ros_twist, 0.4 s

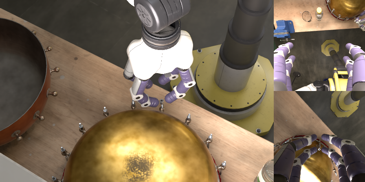R 665 1 124, 0 0 -100, -78 63 0, 16, tips 30 -21 234, 29 20 234, -29 20 234, -29 -21 234. L 491 353 400, 0 0 -100, 0 -100 0, 202, tips 29 117 235, 29 -117 235, -29 -117 235, -29 117 235. Camera 1131 300 1101, -38 -31 -87, -58 81 -3

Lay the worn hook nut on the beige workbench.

right_twist: {linear: {x: -0.005, y: 0.003, z: 0.000}, angular: {x: 0.00, y: 0.00, z: -0.17}}
right_gripper: {position: 0.020}
right_thumb: {thumb_x: 0.000, thumb_y: 0.000, thumb_z: 0.000}
right_index: {index_x: 0.000, index_y: 0.000, index_z: 0.000}
right_middle: {middle_x: 0.000, middle_y: 0.000, middle_z: 0.000}
right_ring: {ring_x: 0.000, ring_y: 0.000, ring_z: 0.000}
left_twist: {linear: {x: 0.000, y: 0.000, z: 0.000}, angular: {x: 0.00, y: 0.00, z: 0.00}}
left_gripper: {position: 0.202}
left_thumb: {thumb_x: 0.000, thumb_y: 0.000, thumb_z: 0.000}
left_index: {index_x: 0.000, index_y: 0.000, index_z: 0.000}
left_middle: {middle_x: 0.000, middle_y: 0.000, middle_z: 0.000}
left_ring: {ring_x: 0.000, ring_y: 0.000, ring_z: 0.000}
